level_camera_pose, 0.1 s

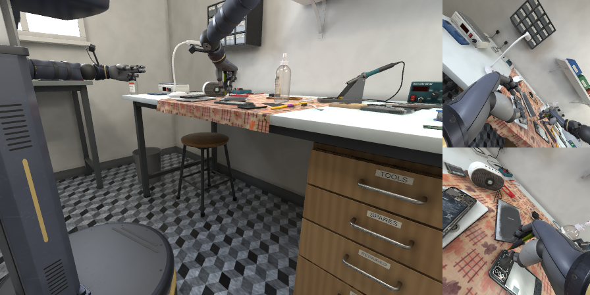R 17 38 1004, 8 99 15, 52 -17 84, 19, tips 15 30 124, 24 65 125, 6 65 124, -10 41 58, -22 40 52. L -383 -49 1109, 97 0 -24, -24 0 -97, 35, tips 15 -22 124, 24 -72 125, 6 -72 125, -10 -40 66, -22 -39 59. Base. Camera 856, 0 29 96, 100 0 0
R504510501508599515552483584019t500500500i500500500m500500500r500500500l500500500 L404488527597500476476500403035t500500500i500500500m500500500r500500500l500500500 B500500500

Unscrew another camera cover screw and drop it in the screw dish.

R504511501512599510579484559023t500498500i500502500m500501501r500499505l500499503 L404488528597500476476500403035l500500499
